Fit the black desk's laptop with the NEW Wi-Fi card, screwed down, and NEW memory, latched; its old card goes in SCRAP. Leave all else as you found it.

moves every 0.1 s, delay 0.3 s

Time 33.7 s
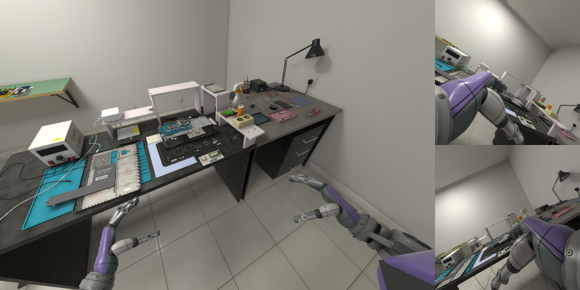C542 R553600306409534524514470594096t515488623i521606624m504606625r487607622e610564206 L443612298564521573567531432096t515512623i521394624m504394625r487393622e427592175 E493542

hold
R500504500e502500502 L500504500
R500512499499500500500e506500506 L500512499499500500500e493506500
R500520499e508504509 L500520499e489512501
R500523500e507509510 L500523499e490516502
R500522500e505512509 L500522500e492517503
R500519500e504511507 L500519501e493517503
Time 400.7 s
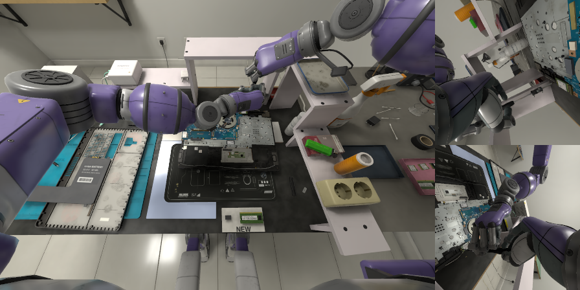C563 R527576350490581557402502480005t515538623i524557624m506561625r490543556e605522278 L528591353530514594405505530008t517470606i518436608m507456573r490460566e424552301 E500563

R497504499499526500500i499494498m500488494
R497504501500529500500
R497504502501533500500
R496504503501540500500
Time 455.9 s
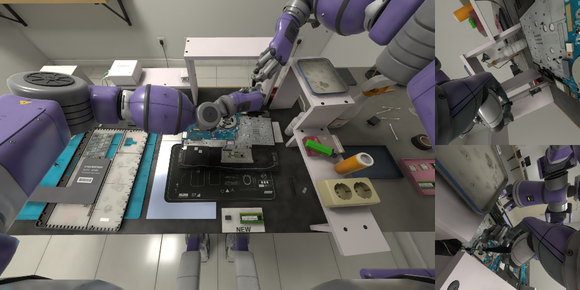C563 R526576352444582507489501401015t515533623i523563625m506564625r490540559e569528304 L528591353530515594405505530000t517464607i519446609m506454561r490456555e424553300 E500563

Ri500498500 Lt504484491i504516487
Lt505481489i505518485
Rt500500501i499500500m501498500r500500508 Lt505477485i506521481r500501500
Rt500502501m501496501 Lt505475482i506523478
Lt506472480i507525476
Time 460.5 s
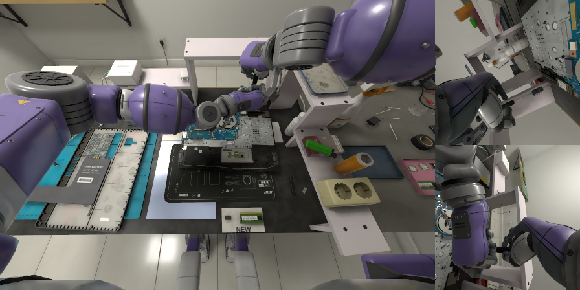C563 R526576350542581540431500572005t514539623i524560625m506558623r490543556e596519288 L528590353530515594405505529008t517470607i518436608m506456574r490459565e423552301 E500563

R498503503500548499500e445502522
R499504503500547499500e445487516
R500504503500547499500e445477510
R501503503500547500500e448484506
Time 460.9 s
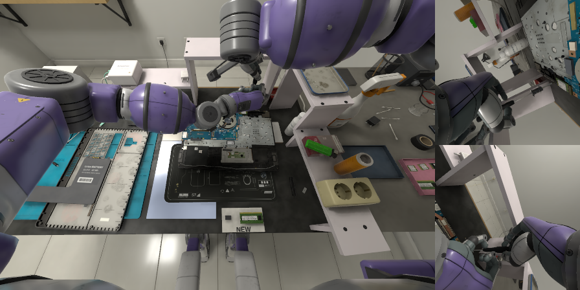C563 R526576350557582504495499600005t514539623i524560625m506558624r490543556e574521302 L528591353530515594405505529008t517470607i518436608m506456574r490459565e424551301 E500563

R502502504500548500500e450496504
R502503504500548500500e456509501
R502503502501541500500e463512500
R502503501500530500500e469507497
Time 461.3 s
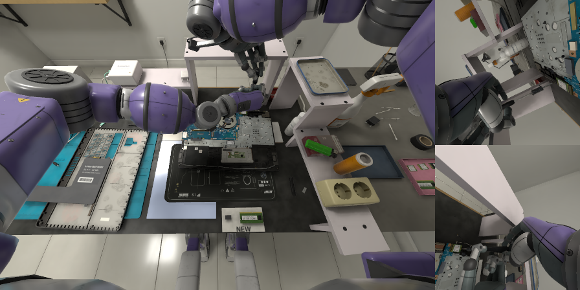C563 R526576350546582466561499579006t515538623i524560625m506558624r490543556e551515307 L528591353530515594405505529008t517470607i518436608m506456574r490459565e424552301 E500563

R501502501500518500500
hold
Rt507519492i497489496
hold
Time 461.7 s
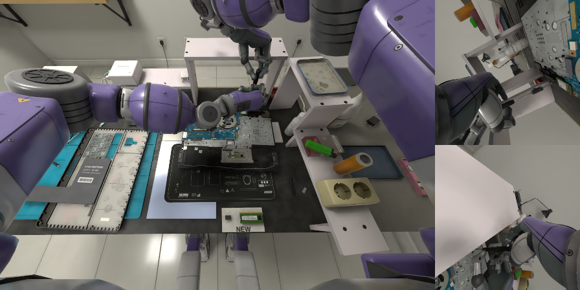C563 R526576351522582447593498537006t515539623i524560625m506558624r490543556e535518307 L528591353530515594405505529008t517470607i518436608m506456574r490459565e424552301 E500563

hold
hold
R500503499 Lt500496500i500504500
Lt500495500i500505500
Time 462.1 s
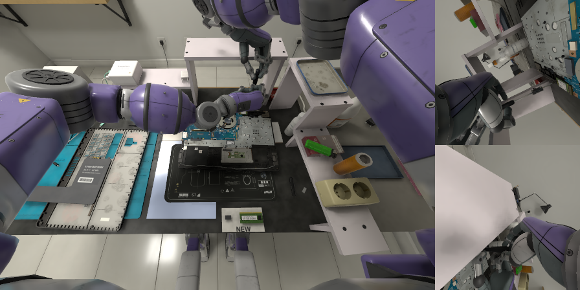C563 R526577351521582447594498534006t515539623i523561625m506558624r490543556e533519307 L528591353530515594405505530008t517470607i518436608m506456574r490459565e424552301 E500563

R501502499 Li500505500
Li501505500
L500501500i501505500
L500502500t500499500i501505500
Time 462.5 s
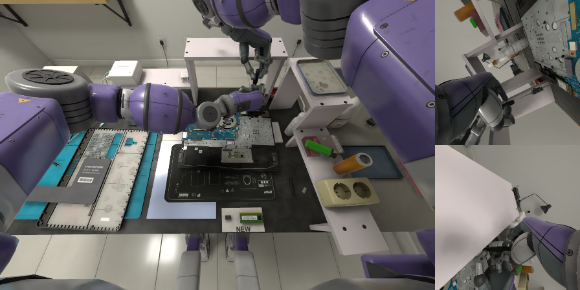C563 R526577351521582447594498534006t515539623i523561625m506558624r490543556e533519307 L528591353530515594405505530003t517466607i518440608m506456574r490459565e424552301 E500563

Lt500498499i500500499
Lt500497500
Lt500501500i500502499
Lt501491494i502513493m500500499r500500499
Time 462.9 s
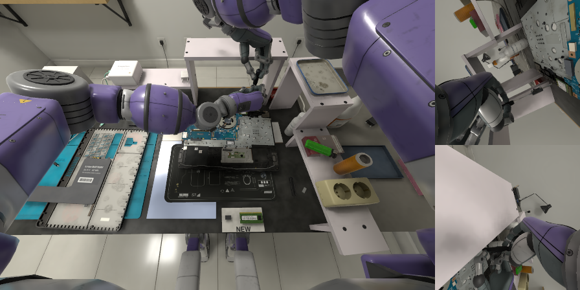C563 R526577351520582447594498534006t516539623i523561625m506558624r490543556e533519307 L528591352530515594405505530000t517464607i519444609m506456574r490459565e424552301 E500563

Rt505514495i499491497m500496499 L500501501t503480486i505523485m500500497r500500497
Rt502505498i500497499m500499499 L500502501t505473478i506527476
R500501499t500499500i500501500m500501500 L499504500i504526477m500500497r500500497
Rt500499500i499502500m500502500 Lt506472477i506527477m500500497r500500497
R500500500500499500500t500499500i499502500m500502500 Lm500500497
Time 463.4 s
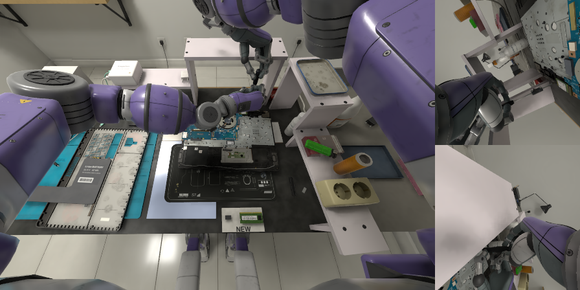C563 R526577351520582447594498534006t516539623i523561625m506558624r490543556e533519307 L528591353530515594405505530000t517464606i521445608m506456573r490459564e424552301 E500563

R499499502500490500500t500498500i500502500m500503500 Lm500500497r500499497
R497499503500478500500i500503500
R497499501499465500500i500501500 L500502500i507528475m500500497r500499497
R497499498499456500500i500499500
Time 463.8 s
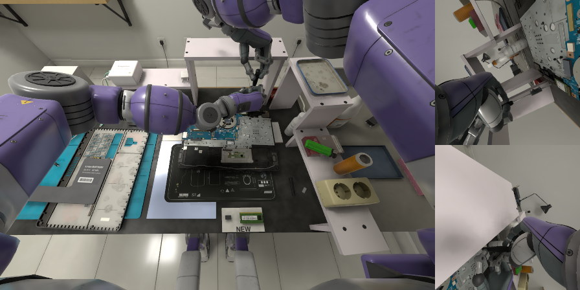C563 R526577351521582447594498534010t515536623i523563625m507559624r490543556e534518307 L528592353530515594405505529000t516463607i519444609m506456569r490459560e424553301 E500563

R497499496500452500500i500498500 Lm500500497r500499498
R498500494499450500500i500498500
R499501494499450500500e546487491
R500501494499449500500t500501499e551489487 Lm500499499r500499499
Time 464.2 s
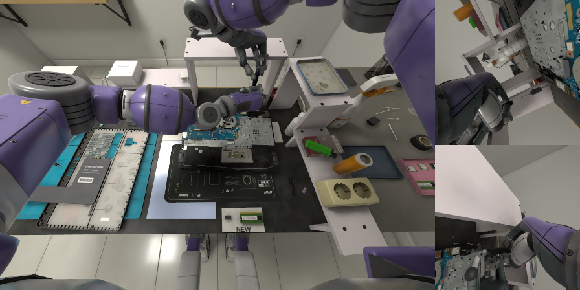C563 R525576352544582463567498574014t515534623i523565625m507562624r490543556e543509306 L528592353530515594405505529000t516462607i519444609m507456565r490458557e424553301 E500563

R502501494499449500500e553489482
R503501494499448500500e561502478
R503502495499450500500e567513473
R505502497499450500500t500501500e563519468
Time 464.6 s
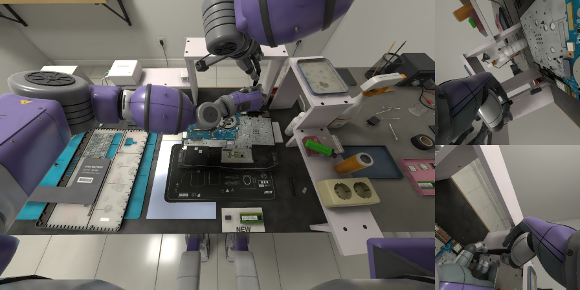C563 R525576351558581503497499600014t516534623i523563625m507562624r490543556e562501302 L528591353530515594405505529000t516462606i519444609m507456563r490457556e424552301 E500563

R506501498499450499500e558520464
R507502498499451499500e543508466
R505501500499462501500e518491479
R502500502500475501500t499501500e500478491
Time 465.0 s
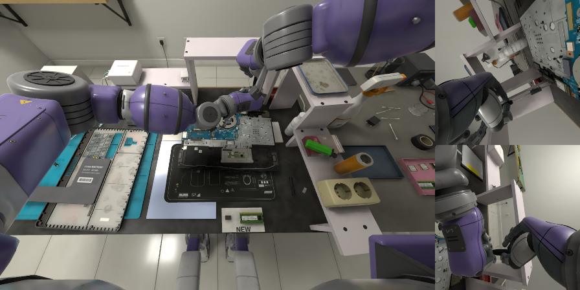C563 R525576350541581542428500569013t516534623i523563625m507562624r490543556e588504290 L528591353530515594405505529000t516462606i519444609m507455563r490456555e424552301 E500563

R502501502500481501500
R503500502499487500500e482469501
R503499504500494500500
hold
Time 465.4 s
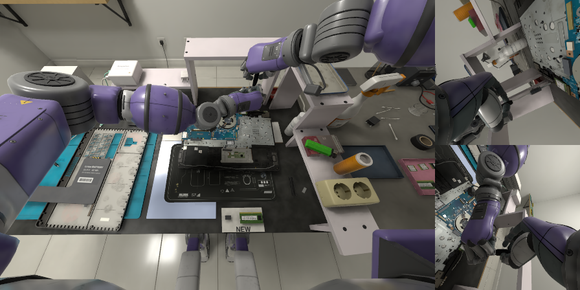C563 R526576349512581557402501518014t516534623i523563625m507562624r490543556e599502281 L528592353530515594405505529000t516462606i519444609m507455563r490456555e424553300 E500563

hold
hold
Re501501500
Rt499502499
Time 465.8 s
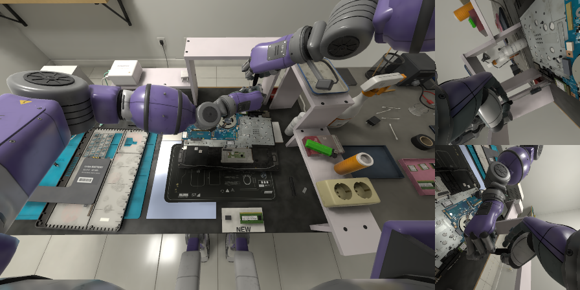C563 R526575350504581559400501505013t516534623i523563625m507562624r490543556e594493281 L528591353530515594405505529000t516462606i519444609m507455563r490456555e424552301 E500563

hold
hold
Re507510499
Re515521497
Re516525497
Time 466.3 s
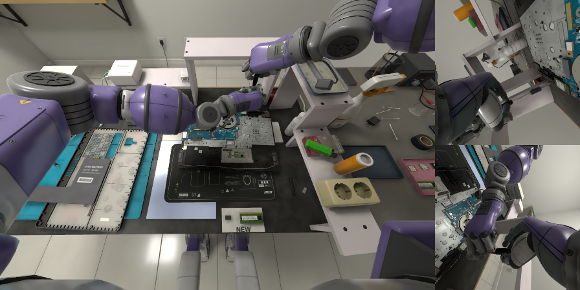C563 R526576350504581558400501506013t515534623i523563625m507562624r490543556e594494281 L528591353530515594405505529000t516462606i519444609m507455563r490456555e424553300 E500563

Re515527497
Re513527497
Re512529497
Rt500502500e510528497
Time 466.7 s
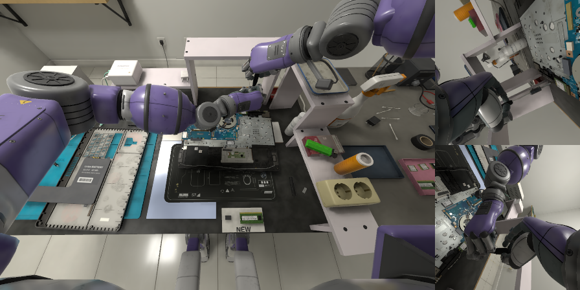C563 R526576350504581558400501506013t515535623i523563625m507562624r490543556e599501280 L528591353530515594405505529000t516462606i519444609m507455563r490456555e424552301 E500563

Re508524497
Re506523498 Le500501500
R500500500500498500500t500499500i500502500m500502500r500500501e505522497
R502501501499489500500t500496500m500503500r500498505e503519498
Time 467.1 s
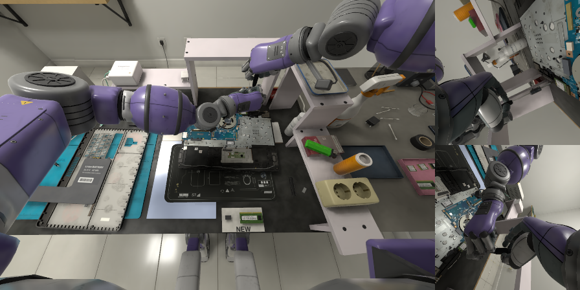C563 R526576350504581558400501506013t515535623i523563625m507562624r490543556e604513279 L528592353530515594405505529000t516462606i519444609m507455563r490456555e424553300 E500563

R504502501499480499500t499494501i501503500m500503501r500497506
R504501502500472499500t500494501m500502501r500498507e498521503
R503501502500467500500m500502501r500499505e494529507
R503501502499465500500 Lt507474479
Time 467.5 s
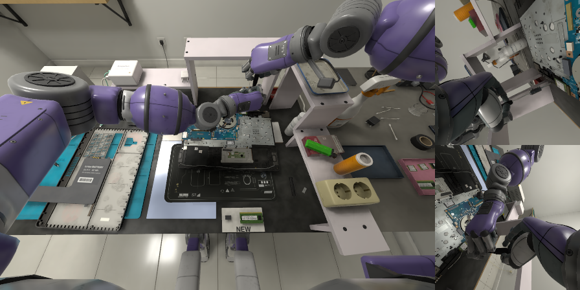C563 R527576350500582558400501499016t515533623i523564625m507564624r490542558e606523278 L528592353530515594405505529000t516462606i519444609m507455563r490456555e424553300 E500563

R503499504500459500500
R502499505500453500500r500500501
R501500505499451500500
R501500506500452499500e441495542
